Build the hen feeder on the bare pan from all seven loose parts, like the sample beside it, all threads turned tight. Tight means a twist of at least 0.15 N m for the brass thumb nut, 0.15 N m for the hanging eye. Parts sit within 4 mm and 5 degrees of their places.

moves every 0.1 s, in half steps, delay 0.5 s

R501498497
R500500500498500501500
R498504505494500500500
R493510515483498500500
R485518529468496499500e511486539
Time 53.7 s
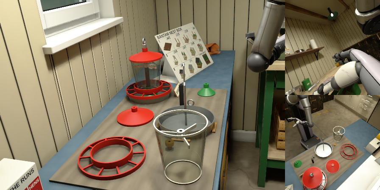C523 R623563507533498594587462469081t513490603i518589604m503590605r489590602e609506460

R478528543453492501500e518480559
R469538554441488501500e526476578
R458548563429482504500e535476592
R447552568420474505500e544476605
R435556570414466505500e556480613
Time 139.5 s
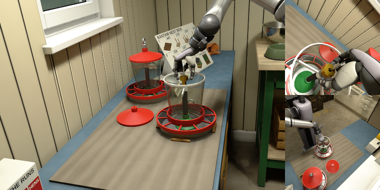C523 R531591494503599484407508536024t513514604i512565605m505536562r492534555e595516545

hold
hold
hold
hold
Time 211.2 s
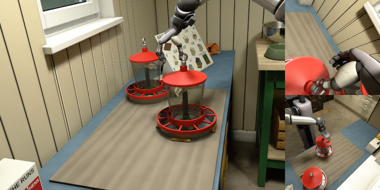C523 R520572494517599497402517514046t519510605i517568605m504568605r490569603e593514542

R512500465t500494500
R497500463t502494500
R487498466t503494500
R478498473t505496500
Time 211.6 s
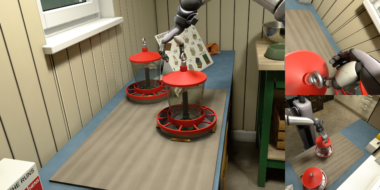C523 R524572498517598497403518514038t512517604i517568605m504568605r490569603e596514545

R471498485t506498500
R469498497t506501500
R469498511
R475500521t503505500
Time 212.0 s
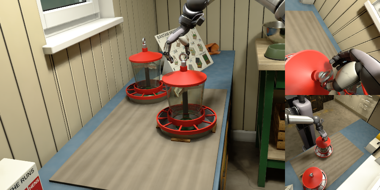C523 R527573493517598497402517514044t508512604i517568605m504568605r490569603e596513544

R485500527t502506500
R497500531t500507500
R511500531t498507501
R522500527t495506501
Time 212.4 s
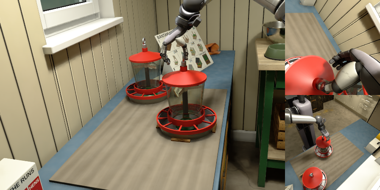C523 R523573490517598497402518513050t512505604i517568605m504568605r490569603e592512541

R531504519t493503500
R538504506t491500500
R539504492t493496500
R531500478t496494500
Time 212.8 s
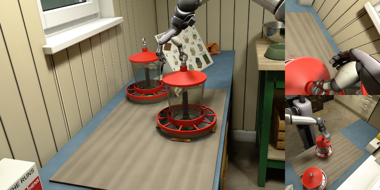C523 R520572494517598497402517514048t518508604i517568605m504568605r490569603e592513541

R522500467t499494500
R518500467t501494500e494498494
R521500472t503494500
R524500477t504495500
